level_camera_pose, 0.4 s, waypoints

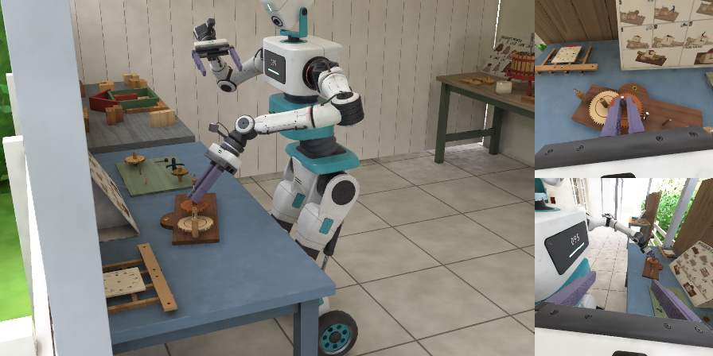R -173 449 2285, 33 41 -85, -94 5 -34, 128. L -223 704 1672, -61 71 -36, -52 0 86, 13. Base. Camera 784, 0 36 93, 100 1 0
R457612821533541415406505466128 L444676668439571464448500586013 B500500500

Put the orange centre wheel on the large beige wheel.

L444681668440571464449500586000
